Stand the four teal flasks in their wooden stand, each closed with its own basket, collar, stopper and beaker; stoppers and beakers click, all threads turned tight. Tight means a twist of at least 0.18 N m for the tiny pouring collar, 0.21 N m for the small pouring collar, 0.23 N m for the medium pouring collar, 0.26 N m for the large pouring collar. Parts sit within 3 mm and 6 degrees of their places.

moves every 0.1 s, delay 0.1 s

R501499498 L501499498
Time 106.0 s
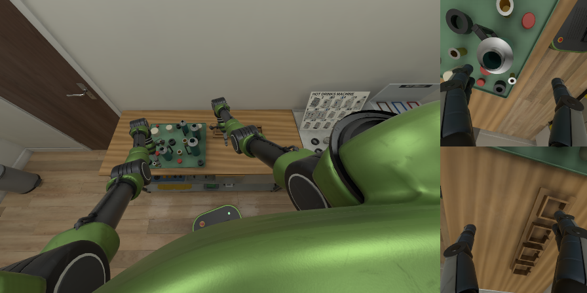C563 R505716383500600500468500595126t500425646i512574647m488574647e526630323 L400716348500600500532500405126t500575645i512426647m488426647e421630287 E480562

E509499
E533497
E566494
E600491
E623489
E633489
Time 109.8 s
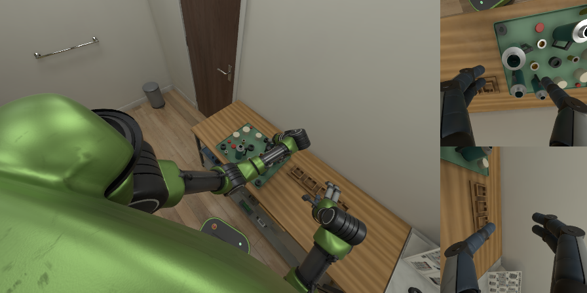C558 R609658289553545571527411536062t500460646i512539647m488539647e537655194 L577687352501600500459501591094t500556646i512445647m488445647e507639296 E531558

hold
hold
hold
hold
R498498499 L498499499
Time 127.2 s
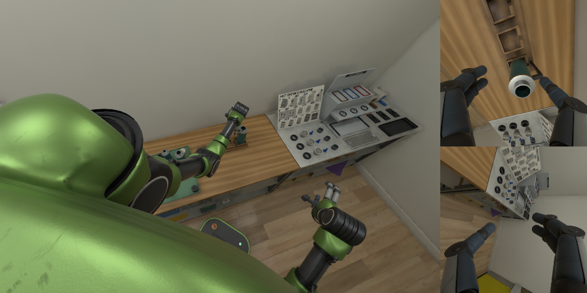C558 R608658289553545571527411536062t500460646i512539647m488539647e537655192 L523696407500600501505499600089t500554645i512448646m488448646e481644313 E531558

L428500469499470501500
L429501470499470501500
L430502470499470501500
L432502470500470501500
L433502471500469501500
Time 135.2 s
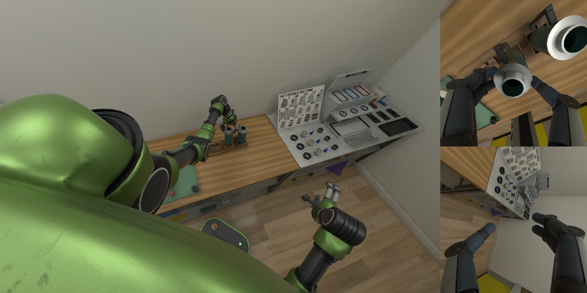C558 R608658289553545571527411536062t500460646i512539647m488539647e537655192 L517702407500600500594500465051t500534645i512466647m488467647e475633331 E531558

L500504499
hold
L500499499
hold
hold
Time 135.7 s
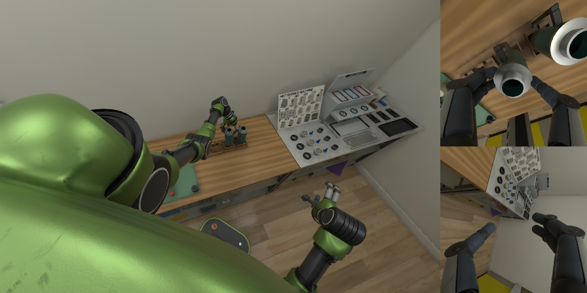C558 R608658289553545571527411536062t500460646i512539647m488539647e537655192 L517704407500600500594500466051t500534645i512466647m488467647e476633331 E531558

hold
L500500499501498501500
L501502500501496501500
L501503500501496501500
L500502500
L500503499
L499504499
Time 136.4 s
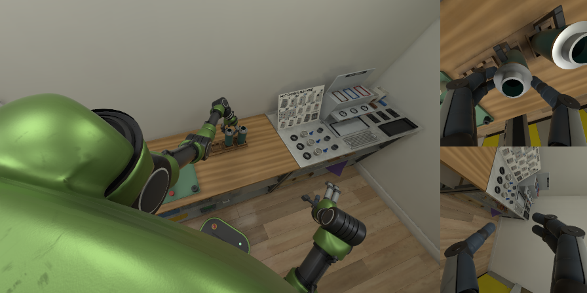C558 R608658289553545571527411536062t500460646i512539647m488539647e537655192 L517705407499600501595501470051t500534645i512466647m488467647e476633331 E531558

L500506499
L500506499
L500507498
L500507498
hold
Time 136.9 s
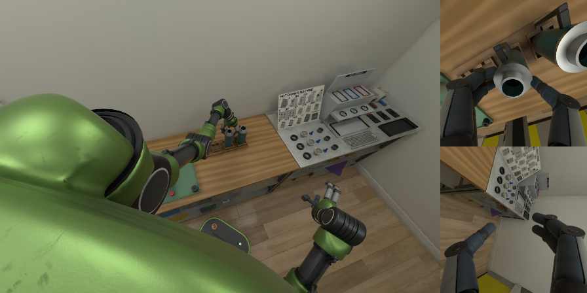C558 R608658289553545571527411536062t500460646i512539647m488539647e537655192 L517708407499600501595501470051t500534645i512466647m488467647e476632332 E531558

hold
Lt500480495i500516496m500517495
hold
hold
L499502498
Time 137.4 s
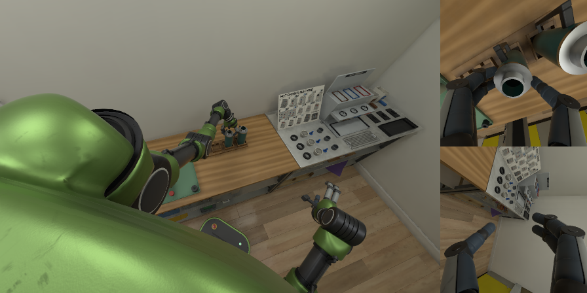C558 R608658289553545571527411536062t500460646i512539647m488539647e537655192 L517710407499600501595501470051t500534645i512466647m488467646e476632332 E531558

L499505498
L499507499
L500506499
L500504499
L500502498
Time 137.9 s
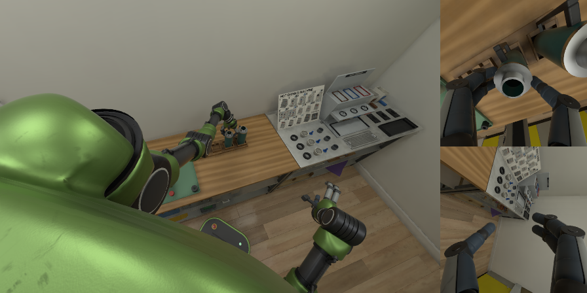C558 R608658289553545571527411536062t500460646i512539647m488539647e537655192 L517712407499600501595501470051t500534645i512466647m488467646e477631333 E531558

L500500499
hold
hold
hold
Lt500490499i500508499m500509499
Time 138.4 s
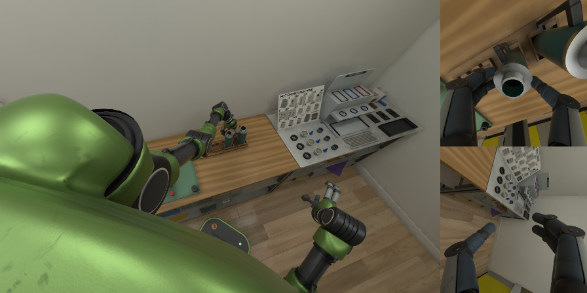C558 R608658289553545571527411536062t500460646i512539647m488539647e537655193 L517713408499600501595501470051t500534645i512466646m488467646e477630334 E531558

L500499498t500501500i500501500m500501500
L500497498t500502500i500499500m500499500
L500495498t500502500i500497500m500497500
L500487499t500503500i500496500m500496500
L498478499t500507500i500492500m500492500
L489470496t500512500i500489500m500487500
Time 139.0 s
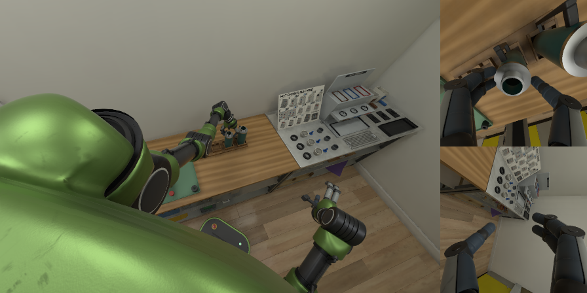C558 R608658289553545571527411536062t500460646i512539647m488539647e537655192 L517711407499600501595501470058t500538645i512463647m488463646e477631332 E531558

L476467492500499500500t500510500m500490500
L456473487500498500500t500506500
L440482482500496500500
L429492479499495500500
L425497479499495500500
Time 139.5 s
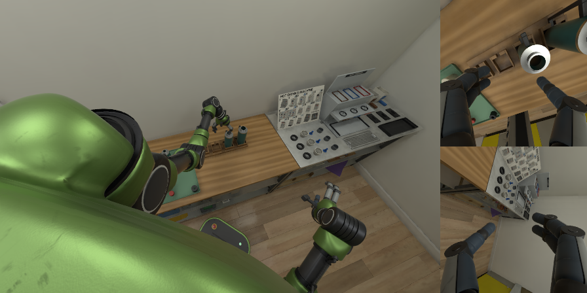C558 R608658289553545571527411536062t500460646i512539647m488539647e537655193 L498700403499600501596501474079t500549645i512453647m488453646e466642321 E531558

L424500479499494500500
L425501479499493500500
L426501478499492501500
L426501478500492501500
L425501478500492501500
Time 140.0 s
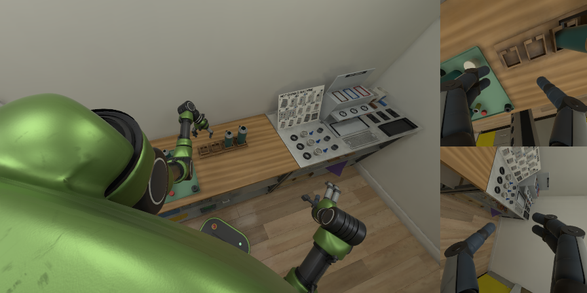C558 R608658289553545571527411536062t500460646i512539647m488539647e538655193 L466700394500600501599500484079t500549645i512453647m488453646e455649311 E531558

L425501478500491500500
L425501479500490500500
L426501479500490500500
L426502478500490501500
L427504479501490501500
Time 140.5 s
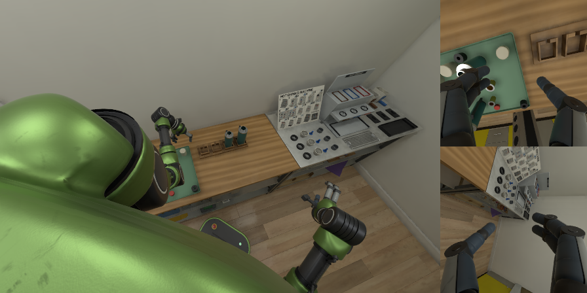C558 R608658289553545571527411536062t500460646i512539647m488539647e538655193 L436701387500600501600500497079t500549645i512453647m488453646e447650306 E531558

L429509479500491501500
L434514481499491501500
L447521484499494500500
L463526489499496500500
L480524493
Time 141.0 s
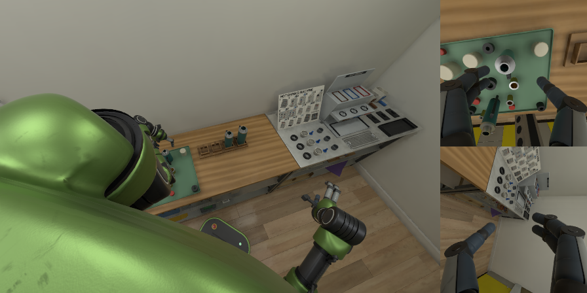C558 R609658289553545571527411536062t500460646i512539647m488539647e538655193 L408707380500600501600499509079t500549645i512453647m488453646e437649304 E531558

L493518496
L499510498
hold
L500501499
L500500499
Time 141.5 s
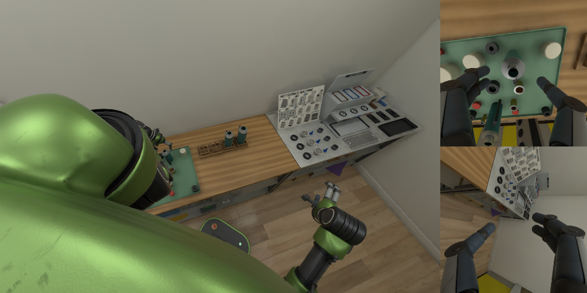C558 R609658289553545571527411536062t500460646i512539647m488539647e538655193 L404713379500600500599500510079t500549645i512453647m488453646e434648305 E531558

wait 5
L501498498
hold
L501499499
L501499499
hold
hold
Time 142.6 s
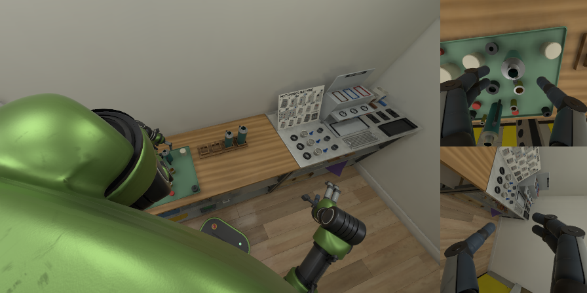C558 R608658289553545571527411536062t500460646i512539647m488539647e538655193 L405714379500600500599500510079t500549645i512453647m488453646e434648305 E531558

L500502499t500495500i500505500m500505500
L500506499
L500514499t500495500i500505500m500505500
L500520499t500495500i500505500m500505500
L500522499t500495500i500505500m500505500
L501521498t500495500i500505500m500505500
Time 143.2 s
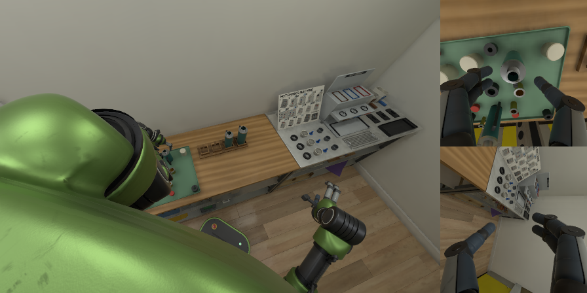C558 R608658289553545571527411536062t500460646i512539647m488539647e538655193 L405719379500600500599500510067t500542645i512459647m488458646e434647307 E531558

L501516498t500495500i500505500m500505500
L500511499t500495500i500505500m500505500
L500505499t500495500i500505500m500505500
Lt500495500i500505500m500505500
Lt500495500i500505500m500505500
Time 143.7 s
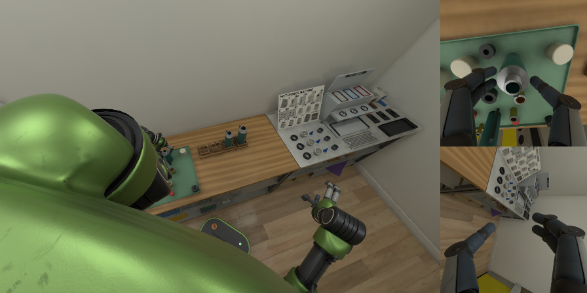C558 R608658289553545571527411536062t500460646i512539647m488539647e538655193 L405725379500600500599500510053t500535645i512465647m488465647e433647308 E531558

Lt500495500i500505500m500505500
Lt500495500i500505500m500505500
Lt500495500i500505500m500505500
Lt500497499i500503499m500502499
Lt500491497i500507498m500506498
Lt500485495i500511497m500511497
L500497499i500512497
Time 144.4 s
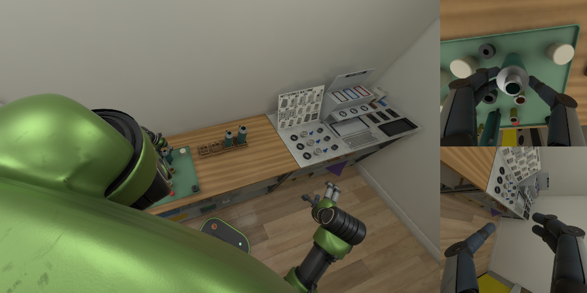C558 R608658289553545571527411536062t500460646i512539647m488539647e538655193 L405725379500600500599500510043t500530645i512470647m488470646e433647307 E531558

L500492499500501500500t500485496i500513497m500512498
L501485499501503501500
L502479498505510503500
L504476498509517506500
L508476498515524510500
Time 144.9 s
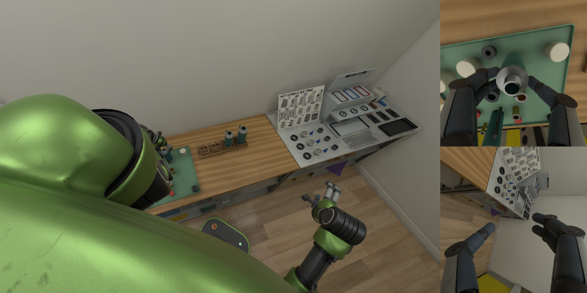C558 R609658289554545571527411536062t500460646i512539647m488539647e538655193 L405720379497600505600503500042t500529645i512470646m488470646e435649304 E531558

L512476499520527514500
L516478499522529517500
L520480500522530519500
L524482502516533519500
L528484504510536518500
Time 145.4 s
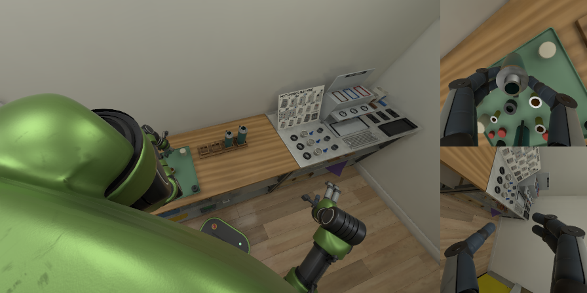C558 R608658289554545571527411536062t500460646i512539647m488539647e538655193 L410711380484592536590528467042t500529645i512470646m488470646e445655292 E531558

L531486506503538517500
L532490506499538517500
L533492507496539517500
L534494507495539517500
L534495507495539517500
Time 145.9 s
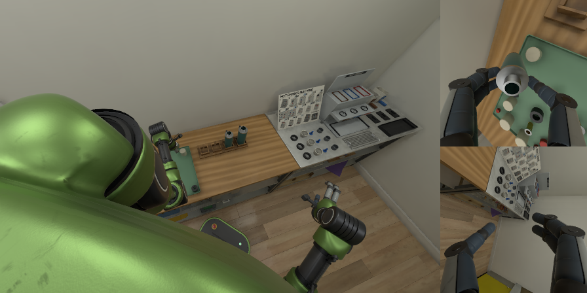C558 R608658289554545571527411536062t500460646i512539647m488539647e538655193 L424706383486587548548548426042t500529645i512470646m488470646e451656288 E531558

L534496507496539517500
L534497507497539517500
L534497507497539517500
L535498507497538517500
L535499507496538517500
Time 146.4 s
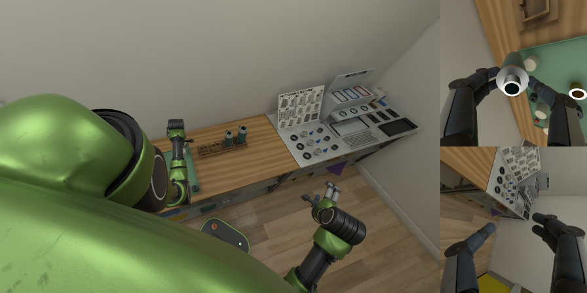C558 R608658289554545571527411536062t500460646i512539647m488539647e538655193 L441705387493587549479547414042t500529645i512470646m488470647e456656289 E531558

L534500507495539517500
L534500507494539516500
L533500508492539515500
L533500508489538514500
L531500509485537512500
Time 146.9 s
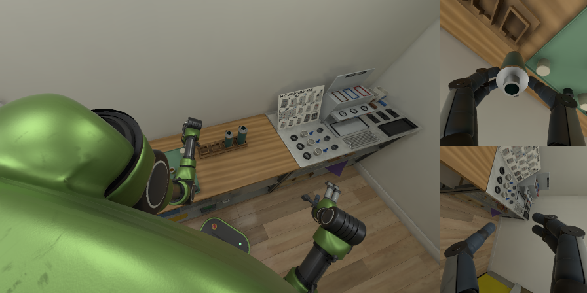C558 R608658289553545571527411536062t500460646i512539647m488539647e538655193 L455706391499591542425527440042t500529645i512470646m488470647e460656292 E531558

L529501508481535510500
L527502508477533508500
L525503507476531507500
L521505506479528505500
L516507504484524503500
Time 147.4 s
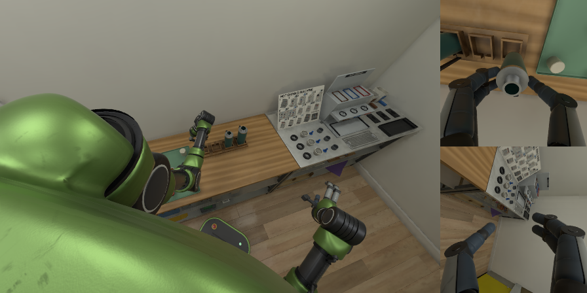C558 R608658289553545571527411536062t500460646i512539647m488539647e538655193 L467708393501599511402503480042t500529645i512470646m488470647e466650306 E531558

L510510502490516501500
L505511500494508501500
L501509499
hold
L500501499t500487497m500512497
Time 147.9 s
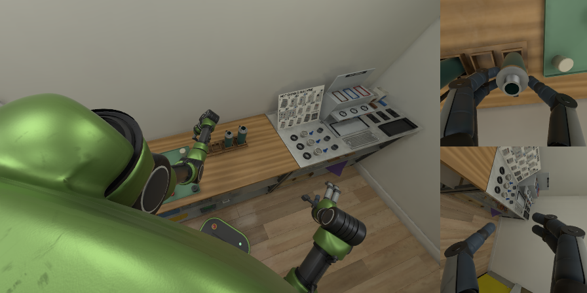C558 R608658289553545571527411536062t500460646i512539647m488539647e537655193 L470712394500600500400500494042t500529645i512470646m488470647e467648311 E531558

L500500499
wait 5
L499499499
hold
hold
hold
hold
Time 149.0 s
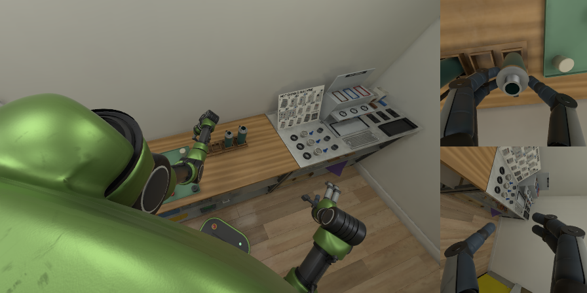C558 R608658289553545571527411536062t500460646i512539647m488539647e537655193 L470713394500600500400500494042t500529645i512470646m488471646e467648311 E531558

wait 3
L500500499500501499500
L500502499501501499500
L500503499501501499500
L500503499
L500503499
L500505499
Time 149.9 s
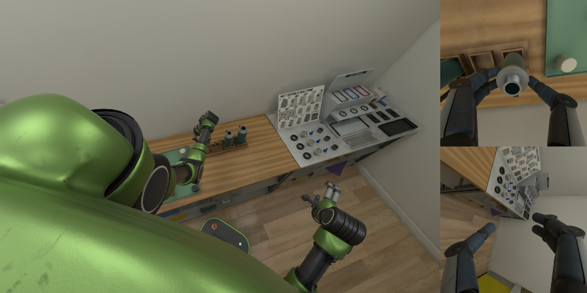C558 R608658289553545571527411536062t500460646i512539647m488539647e537655193 L470715394501600501400501495042t500529645i512470646m488471646e467648311 E531558

L500506499
L500507499
L500507499
L500507499
hold
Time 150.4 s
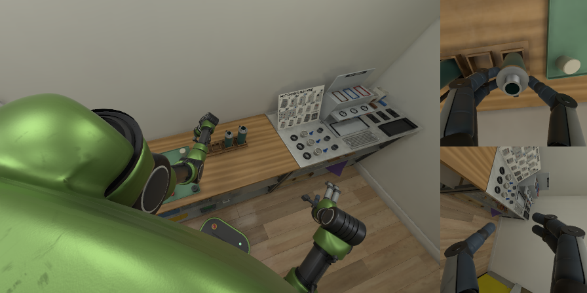C558 R608658289553545571527411536062t500460646i512539647m488539647e537655193 L470718394501600501400501495042t500529645i512470646m488471646e467648311 E531558

hold
hold
hold
L500502499
L500505499
L500507499
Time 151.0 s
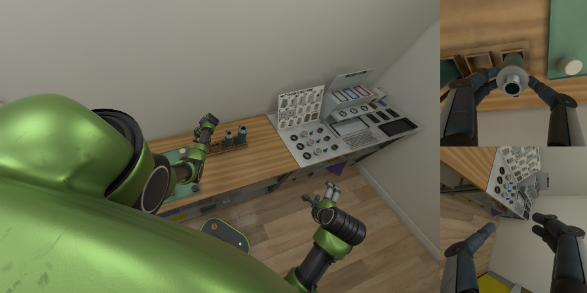C558 R608658289553545571527411536062t500460646i512539647m488539647e537655193 L470720394501600501400501495042t500529645i512470646m488471646e467648312 E531558

L500507499
L500505499
L500503499
hold
L500500498
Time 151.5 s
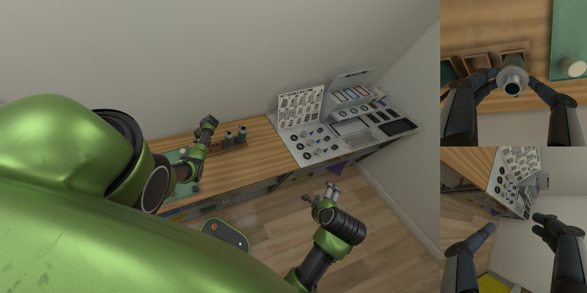C558 R608658289553545571527411536062t500460646i512539647m488539647e537655193 L470722394501600501400501495042t500529645i512470646m488471646e467647312 E531558

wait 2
Lt500490498i500510498m500509498
L500499499t500497499i500503499m500503499
L500497499t500501500i500499500m500499500
L500494499t500502500i500498500m500498500
L500486499t500503500i500497500m500497500
L499477497t500504500i500496500m500496500
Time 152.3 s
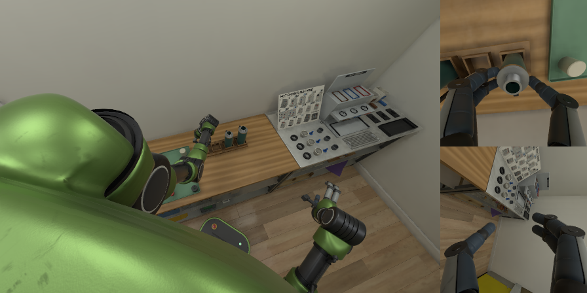C558 R608658289553545571527411536062t500460646i512539647m488539647e537655193 L470721394501600501400501495046t500532645i512469646m488469646e467648312 E531558

L492469490500503500500t500512500i500488500m500488500
L483466481500507500500t500518500i500482500m500482500
L469471466500511500500
L457479453500513500500t500510500
L449487443500513501500
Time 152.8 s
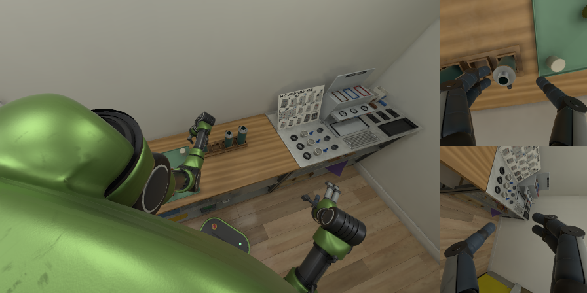C558 R608658289553545571527411536062t500460646i512539647m488539647e537655193 L461708385501600501400501506082t500550645i512451647m488451646e462654298 E531558

L447491440500512501500
L447493440500511501500
L447495441499510501500
L448495441499508501500
L448496441499506501500
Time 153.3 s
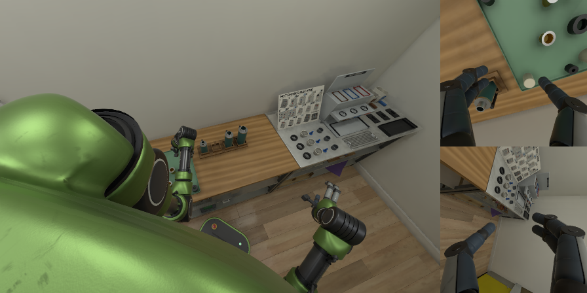C558 R608658289553545571527411536062t500460646i512539647m488539647e538655193 L440705363501600501402501521084t500551645i512450646m488450646e458658275 E531558

L448495441500504501500
L447495441500503501500
L447496441
L448497441500500501500
L449499442
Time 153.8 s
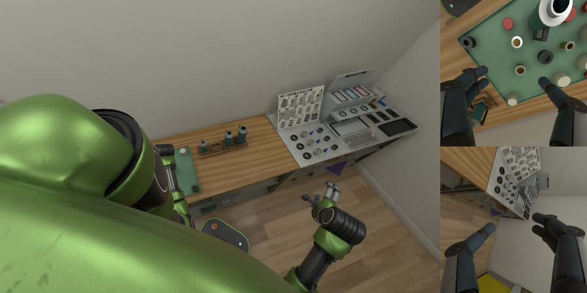C558 R608658289553545571527411536062t500460646i512539647m488539647e538655194 L414703335501600501403501526084t500551645i512450646m488450646e466656252 E531558

L451501445499498501500
L457506453
L466511463
L479514477
L490515489
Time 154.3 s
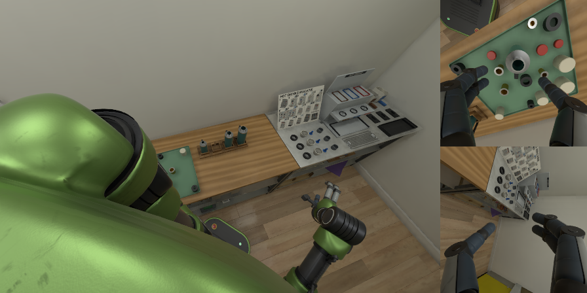C558 R608658289553545571527411536062t500460646i512539647m488539647e538655194 L397706317501600500403501525084t500551645i512450646m488450646e475655252 E531558

L497511497500500501500
hold
L500502500
hold
hold
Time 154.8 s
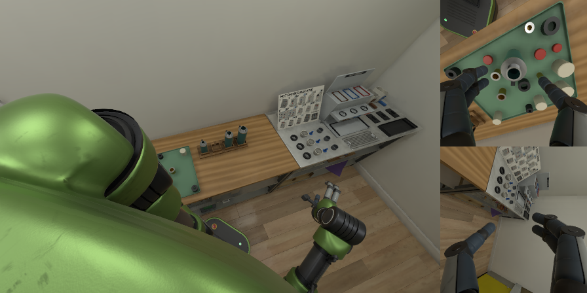C558 R608658289553545571527411536062t500460646i512539647m488539647e538655193 L396709316500600500403500525084t500551645i512450646m488450646e476655253 E531558

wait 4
L500500500
hold
hold
L499504500t500494500i500505500m500506500
L499508500
L499515500t500494500i500505500
L499520500t500494500i500505500m500505500
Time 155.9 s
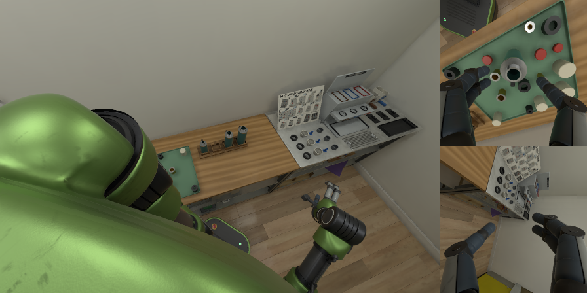C558 R608658289553545571527411536062t500460646i512539647m488539647e538655193 L396712316500600500403500524074t500546645i512454646m488455646e476655253 E531558

L500523500t500494500i500505500m500505500
L500522500t500495500i500505500m500505500
L500517500t500495500i500505500m500505500
L500512499t500495500i500505500m500505500
L500506499t500495500i500505500m500505500
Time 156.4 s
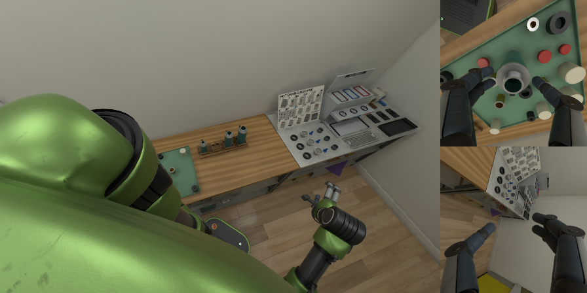C558 R608658289553545571527411536062t500460646i512539647m488539647e538655193 L396720316500600500403500525062t500539645i512460646m488461646e476655253 E531558

Lt500495500i500505500m500505500
Lt500495500i500505500m500505500
Lt500495500i500505500m500505500
Lt500501500i500505500m500505500
Li500505500m500500501
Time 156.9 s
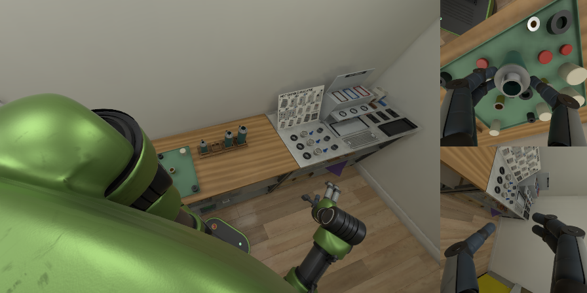C558 R608658289553545571527411536062t500460646i512539647m488539647e538655193 L396721316500600500403500525050t500534645i512466647m488467646e476655254 E531558

Lt500496500i500502500m500502500
Lt500487498i500505499m500506499
Lt500480495i500510498m500512497
L500499500t500481495i500512497m500513497
L500493500t500482495i500515497m500515497
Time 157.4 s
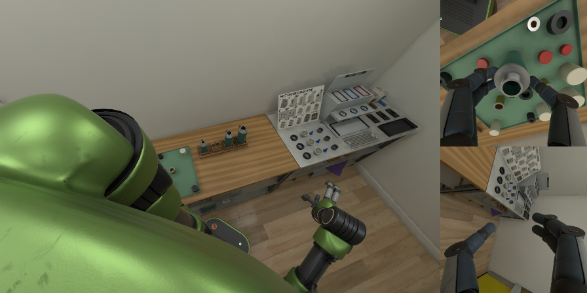C558 R608658289553545571527411536062t500460646i512539647m488539647e538655193 L396721316500600500403500525047t500531645i512467647m488468647e476655253 E531558

L500485500500499500500
L501471501500496500500
L505460504500492500500
L513448512500491500500
L523443520500492500500
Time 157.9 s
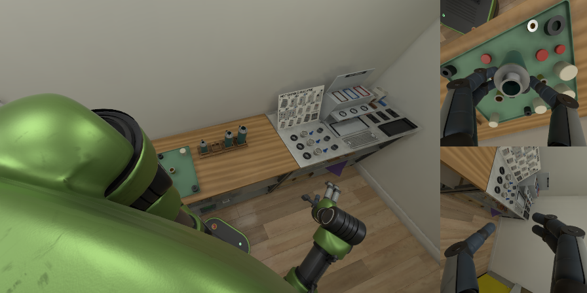C558 R608658289553545571527411536062t500460646i512539647m488539647e538655193 L398709318500600500402500517047t500531645i512467647m488468647e475655252 E531558

L534446531500496500500
L543455539500500500500
L550466545500503499500
L554475548500504499500
L556482550500504499500
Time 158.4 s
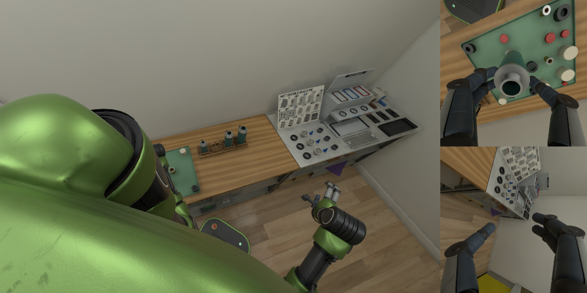C558 R608658289553545571527411536062t500460646i512539647m488539647e538655193 L416690334499600500401499516047t500531645i512467647m488468647e464656253 E531558

L557486551500504499500
L558487552
L558487552501502499500
L558487551504500499500
L558487550508499499500
